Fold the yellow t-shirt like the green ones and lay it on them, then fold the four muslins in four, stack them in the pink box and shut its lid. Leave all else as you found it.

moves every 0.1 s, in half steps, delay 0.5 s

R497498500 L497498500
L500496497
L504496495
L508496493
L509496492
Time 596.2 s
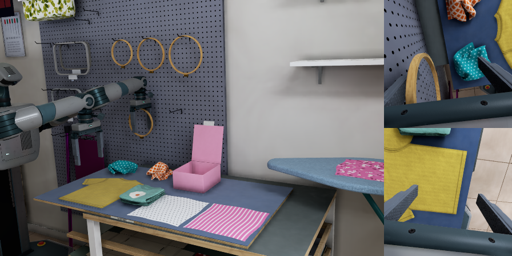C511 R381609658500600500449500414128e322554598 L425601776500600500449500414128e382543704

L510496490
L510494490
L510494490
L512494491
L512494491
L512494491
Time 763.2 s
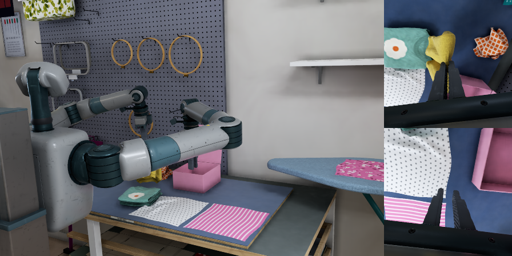C511 R496619646500600500553500585020e527563568 L441605682504598517503483599004e356558679

hold
hold
hold
hold
hold
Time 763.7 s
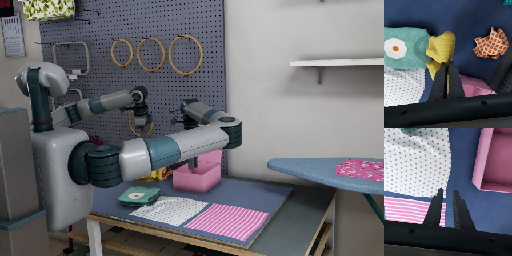C511 R496619646500600500553500585020e527563568 L442605682504598517503483599004e356558679

hold
hold
hold
hold
hold
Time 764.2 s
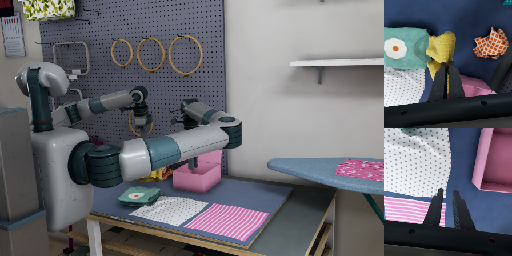C511 R496619646500600500553500585020e527563568 L442605682504598517503483599004e356558679

hold
hold
hold
hold
hold
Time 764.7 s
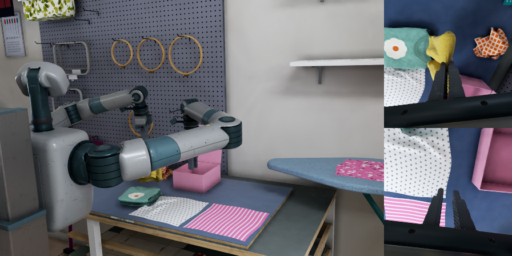C511 R496619646500600500553500585020e527563568 L442605682504598517503483599004e356558679

hold
hold
hold
L501506508507500498500e496492499
L504516518511496496500e493486500
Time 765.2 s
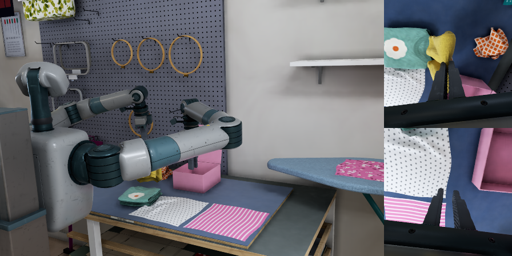C511 R496619646500600500553500585020e527563568 L441605682504598517503483599004e356558679

L507522525515494493500e490486500
L508524523516494492500
L506524519517494490500
L505522516519494491500
L503522512519492491500
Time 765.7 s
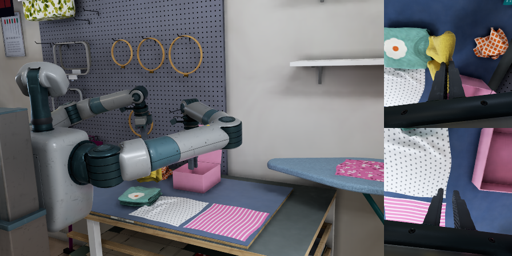C511 R496619646500600500553500585020e527564568 L442605682504598517503483598004e356558679

L503522510518494493500
L499522504515498496500
L498522499513506499500
L496520492510512503500
L495520486509516504500
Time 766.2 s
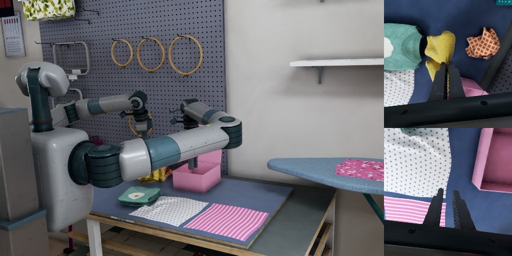C511 R496619646500600500553500585020e527564568 L443610686508596528498472596004e354556679

L493518480511516506500
L491518476511518506500
L491514471509516504500
L491512468508516506500
L489510467508514506500
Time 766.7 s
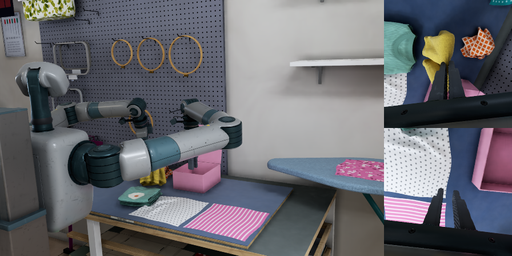C511 R496619646500600500553500585020e527564568 L444615687510592537497463593004e354558680

L488508462508514506500
L486504458508512503500
L486502452508510503500
L485502449508510503500
L485502447508510503500e513476492
